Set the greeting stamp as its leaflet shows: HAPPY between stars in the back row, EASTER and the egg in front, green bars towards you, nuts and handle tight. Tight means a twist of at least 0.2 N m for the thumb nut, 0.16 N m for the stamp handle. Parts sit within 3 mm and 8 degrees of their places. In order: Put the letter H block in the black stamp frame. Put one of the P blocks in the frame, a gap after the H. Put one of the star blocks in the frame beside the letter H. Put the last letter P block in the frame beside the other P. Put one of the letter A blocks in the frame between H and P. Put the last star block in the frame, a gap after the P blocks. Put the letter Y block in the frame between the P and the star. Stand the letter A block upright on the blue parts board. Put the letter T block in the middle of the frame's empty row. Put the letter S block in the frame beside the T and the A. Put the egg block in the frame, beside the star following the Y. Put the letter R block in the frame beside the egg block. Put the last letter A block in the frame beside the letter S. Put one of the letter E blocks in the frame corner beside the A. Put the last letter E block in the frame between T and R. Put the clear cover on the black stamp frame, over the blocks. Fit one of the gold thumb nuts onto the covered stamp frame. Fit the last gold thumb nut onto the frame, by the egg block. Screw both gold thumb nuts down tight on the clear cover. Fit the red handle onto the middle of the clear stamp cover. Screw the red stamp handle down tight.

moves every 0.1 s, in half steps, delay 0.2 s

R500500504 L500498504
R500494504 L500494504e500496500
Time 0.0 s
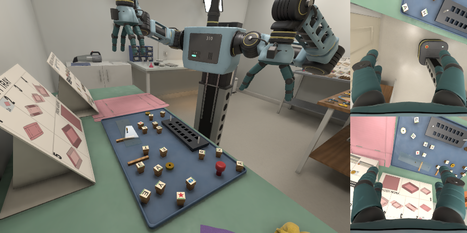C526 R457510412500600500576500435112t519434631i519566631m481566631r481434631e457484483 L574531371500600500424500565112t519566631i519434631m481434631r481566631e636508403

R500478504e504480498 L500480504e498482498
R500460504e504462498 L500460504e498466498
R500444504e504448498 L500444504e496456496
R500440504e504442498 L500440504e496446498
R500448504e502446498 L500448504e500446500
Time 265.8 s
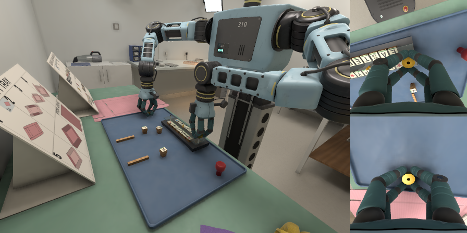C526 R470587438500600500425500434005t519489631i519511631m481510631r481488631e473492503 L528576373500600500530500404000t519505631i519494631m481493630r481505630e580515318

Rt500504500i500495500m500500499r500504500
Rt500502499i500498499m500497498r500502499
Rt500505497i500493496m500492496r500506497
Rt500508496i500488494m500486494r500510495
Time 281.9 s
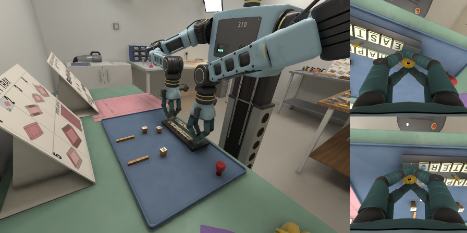C526 R500577417500600500557500418000t519499627i519507632m481508632r481499629e476517489 L528578373500600500578500438000t519500628i519492632m481495630r481505630e567489317

R502498498500476500500t499497500i500491493m500490493r500502497 L502498502500478500500t499503499i500511492m500506495r500493495
R502498498500458500500t499487504i500506499m500506499r500487502 L502498502500460500500t499514502i500495498m500491500r500509500
R502498500500424500500t499486504i500508500m500508500r500487503 L502498502500422500500t499514503i500493499m500490501r500510501
R502498500500392500500i500507500e487476495 L502498500500386500500r500510501e507512495
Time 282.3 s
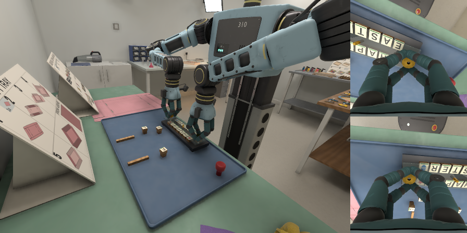C526 R500577417500600500563500422000t519498627i519508631m481508631r481497629e476517489 L528578373500600500582500443000t519503628i519492632m481494630r481505630e567489317

R502500502500368500500t500493501i500506500r500493501 L502498500500360500500t500506502i500494501m500493502r500508502
R500500502500358500500t500498500i500502500m500502500r500497500 L502498500500348500500t500502500m500497500r500503500
R502498502500354500500 L502498500500344500500i500499500m500499500r500501500
R502498500500354500500e489472489 L502500502500342500500
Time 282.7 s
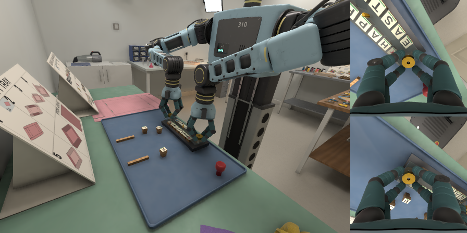C526 R500577416500600500595500469015t519484631i519515631m481515631r481485631e474514488 L528577373500600500600500500014t518515631i519485631m481485631r481516631e568491317

R502498500500352500500 L502500502500342502500
R502500500500352500500 L502500500498342500500
R502498502500352500500 L502500500500342500500e510522499
R500498502498352500500 L502500500500340500500
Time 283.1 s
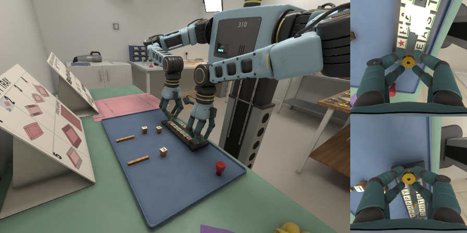C526 R500577416500600500589500547015t519484631i519515631m481515631r481485631e473510486 L528577373500600500566500576015t518516631i519485631m481484631r481516631e570495316

R502498502498352500500e491470493 L502498502500340500500
R500498502500352500500 L502498502500340500500
R502498500500352500500 L502498502498342500500
R500500500500352500500 L502500502498342500500
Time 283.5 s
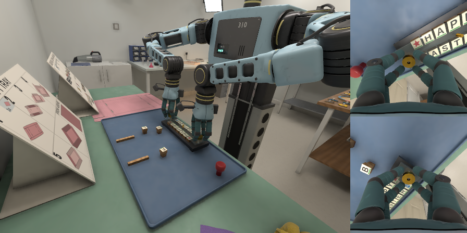C526 R500577416500600500527500596015t519484631i519515631m481515631r481485631e471506485 L528577373500600500485500599015t518516631i519485631m481484631r481516631e572499316

R502500502500352500500 L500500502498342500500
R500500502500352500500 L500500502500342500500e510524501
R502498502500352500500 L500500500500340500500
R502498500500352500500e494472487 L502500500500340500500
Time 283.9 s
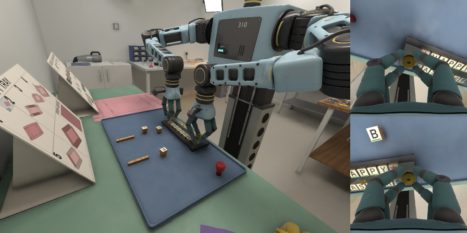C526 R500577416500600500449500586015t519484631i519515631m481515631r481485631e470502484 L528577373500600500415500552015t518516631i519485631m481484631r481516631e574503316

R502498500500352500500 L502500500500340500500
R502500502500352500500 L502500502500342500500
R500500502500352500500 L502500502500342500500
R500498502500352500500 L502498502500342500500e511524505
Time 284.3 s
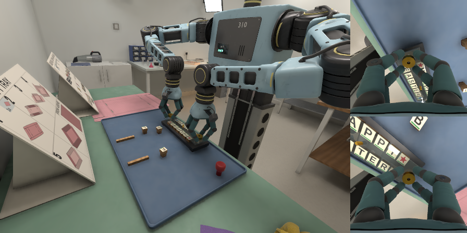C526 R500577416500600500403500522015t519484631i519515631m481515631r481485631e470498482 L528577373500600500405500468015t518516631i519485631m481484631r481516631e576507316

R500498502500352500500 L502498502500342500500
R502498500500352500500 L502500500500344500500
R502500500500352500500e498476486 L502500500500356500500
R502500500500354500500 L502500500500374500500
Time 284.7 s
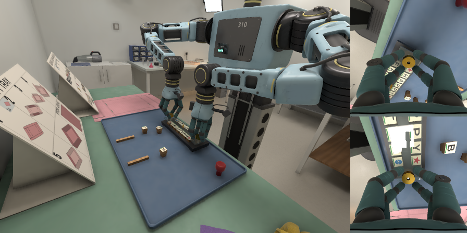C526 R500577416500600500417500445015t519484631i519515631m481515631r481485631e469495481 L528577373500600500462500407015t518516631i519485631m481484631r481516631e578511317

R500500502500366500500 L500500502500414500500
R500498502500384500500 L502500502500452500500
R502498502500420500500
hold
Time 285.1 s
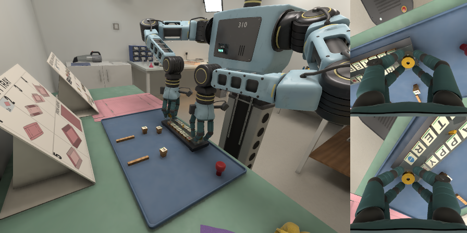C526 R500577416500600500479500402015t519484631i519515631m481515631r481485631e469491479 L528577373500600500525500403015t518516631i519485631m481484631r481516631e580515318

hold
R500500502502494500500
R500500502
hold
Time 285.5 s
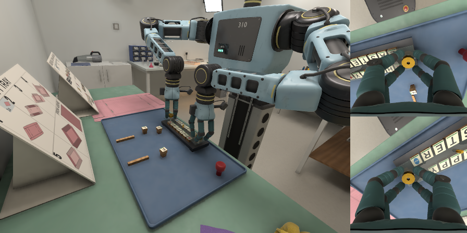C526 R500577416500600499505499400015t519484631i519515631m481515631r481485631e469490478 L528577373500600500530500405015t518516631i519485631m481484631r481516631e580516318

hold
R502500502500502500500t500505500i500495500m500495500r500505500 L500498502500502500500t500496500i500505500m500505500r500495500
R502500500500504500500 L500498502500504500500
R502500500500510500500t500505500i500495500m500495500 L500498502500510500500t500496500i500505500
R502498500500516500500t500505500i500495500m500495500r500505500 L502500500500516500500t500496500i500505500m500505500r500495500
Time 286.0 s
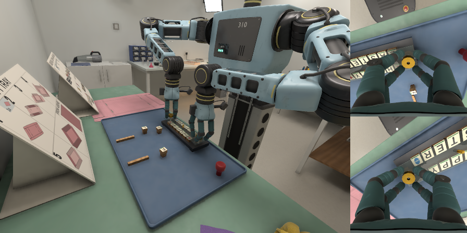C526 R500577416500600500506500400014t519485631i519515631m481515631r481485631e469490478 L528577373500600500530500405014t518515631i519485631m481485631r481515631e580516318

R502498502498526500500t500505500i500495500m500495500r500505500 L502500500500526500500t500496500i500505500m500505500r500495500
R502498502498542500500t500505500i500495500m500495500 L502500500498542500500t500496500i500505500e494488497
R500500502500578500500t500502499i500498499m500499499r500501499 L502498502498578500500t500495500i500505500m500505500r500495500
R500500500500614500500t500510495i500484492m500485492r500515492 L500498502500612500500t500495500i500500499r500501500
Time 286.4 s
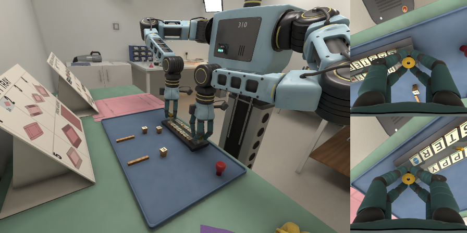C526 R500577416500600500498500400002t519491631i519509631m481509631r481491631e469490478 L528577373500600500522500403002t518510631i519491631m481491631r481509631e580515318

R500500500500640500500t500519489i500471481m500471481r500528482e501514506 L502500502500638500500t500491495i500517491m500516492r500484492
R502498502500652500500t500526483i500463471m500463471r500536472 L502500500500650500500t500481489i500531480m500529481r500469480
R502498502500656500500i500466473 L502498500500656500500t500475483i500540469m500537470r500460469e485468494
R502498502500658500500m500467474r500532475 L502498500500658500500r500464472
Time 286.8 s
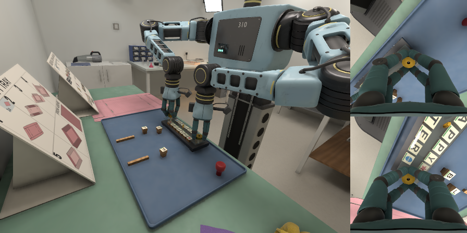C526 R500577416500600500449500414000t519495630i519504630m481505630r481495630e469493479 L528577373500600500472500404000t519505631i519493631m481495631r481508631e578512317

R502496502500658502500 L502498500500658500500i500536471m500534472
R502498502500660502500m500466473 L502498500500658500500
R502498500500660500500 L502498500500658500500t499478485r500463471
R502498500500660500500m500466472 L502498500500658502500e488470497
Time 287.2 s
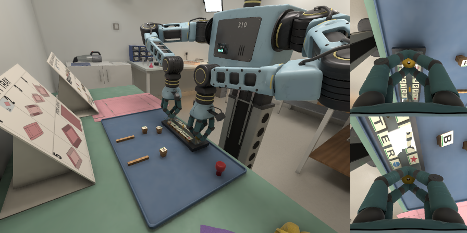C526 R500577416500600500402500483000t520496629i519503629m481503630r481498628e469496481 L528578373500600500409500459000t519502629i519496630m481498629r481505630e576508316

R500498500500660500500 L502498502500658502500i500538469m500532473
R500498500500658502500m500465471 L502498502500658502500r500463470
R502498502500658502500e503520512 L502498502500658500500t499481487
R502498502500658502500i500466472 L502498502500658500500
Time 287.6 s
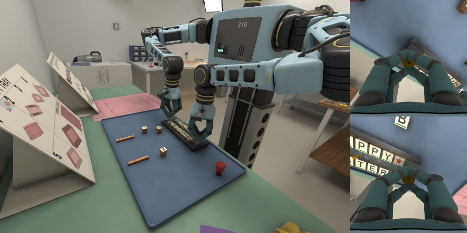C526 R500577416500600500423500564000t520497629i519503630m481504630r481499628e470500483 L528577373500600500409500542000t519501627i519495631m481499629r481506631e575504316

R502498502500660500500t499520487 L502498502500658500500
R502498502500660500500 L502498502500658500500m500531475
R502498502500660500500 L502498502500658500500m500530475e486472502
R502498502500658500500 L502500502500658500500i500540467
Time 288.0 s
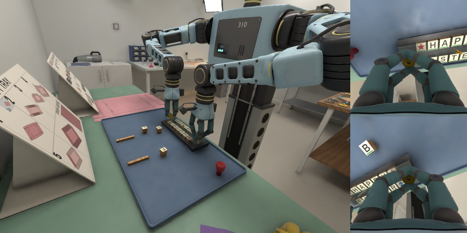C526 R500577416500600500499500600000t520498628i519504630m481506631r481498628e471504484 L528577373500600500473500596000t519500627i519494632m481501628r481506631e573500316

R502498504500658500500e507520507 L502500502500658500500r500461468
R502498504500658500500r500528477 L502500502500658500500
R504500504500660500500m500463470 L502500502500658500500
R504500502500660500500i500464470 L502498502500658500500e485472506
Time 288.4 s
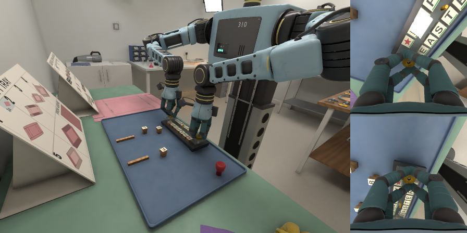C526 R500577416500600500576500565000t520499627i519505631m481506631r481500627e472508486 L528577373500600500556500583000t519500627i519494632m481501628r481508632e571496316

R504500502500660500500r500527478 L502498502500658500500
R504500502500656500500 L502500502500656500500t499482489
R504500502500644500500 L502500502500644500500
R504500502500624500500 L502500502500624500500
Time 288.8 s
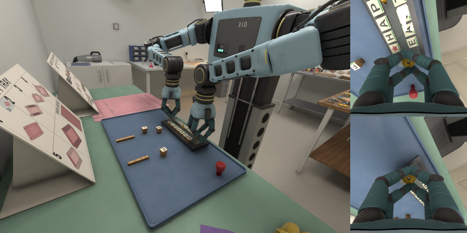C526 R500577416500600500599500484000t520499627i519506632m481506631r481501626e474512487 L528577373500600500599500512000t519499626i519493633m481501627r481508632e569492317

R504500502500586500500m500462469 L502500502500586500500m500530476
Rr500527479
L502500502500520500500
hold
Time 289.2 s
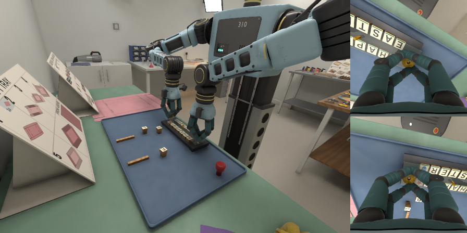C526 R500577416500600500565500424000t520500627i519507632m481506631r481501626e476516489 L528577373500600500583500445000t519499627i519493633m481501627r481508633e568489317

hold
hold
R504500500500496500500t499518489i500463470m500464470 L502500502500496500500i500540468m500529476r500460468
R504500500500490500500t499511494i500471480m500472480r500518488e496494496 L502500502500490500500t499490494i500531477m500521485r500469478
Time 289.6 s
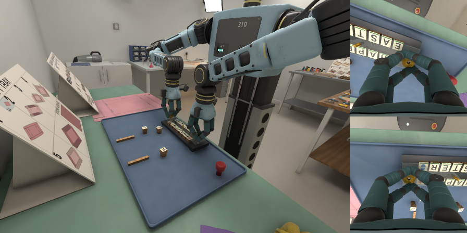C526 R500577416500600500558500418000t520500627i519507632m481506631r481501626e476517489 L528577373500600500578500438000t519499627i519493633m481501627r481508633e567489317

R504500500500476500500t499497501i500491493m500491493r500500499e494490497 L502500502500478500500t499504501i500511492m500501498r500489492
R504500500500458500500t499486504i500506499m500506499r500485505 L502500502500460500500t500515504i500492498m500486503r500505498
R504500500500424500500t499486504i500508499m500507499r500484505 L502500502500424500500t500515505i500491500m500484504r500506499
R502500502500392500500r500486505 L502500500500386500500t500514504i500489501m500485504e506512497
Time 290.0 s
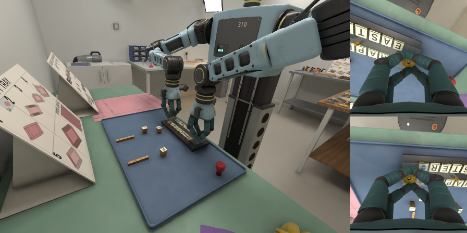C526 R500577417500600500561500421000t520499627i519508632m481508632r481501626e475516488 L528577373500600500581500441000t519500627i519494632m481500627r481509632e567489317

R500500502500370500500t499494501r500489503 L502500502500360500500i500490501m500487503
R500498502500358500500t500498500r500495501 L502498500500348500500t500502500i500496500m500494501r500502500
R500498502500354500500m500501500r500498500e489470491 L502498500500344500500i500499500m500498500
R502498500500352500500 L502498500500342500500m500501500
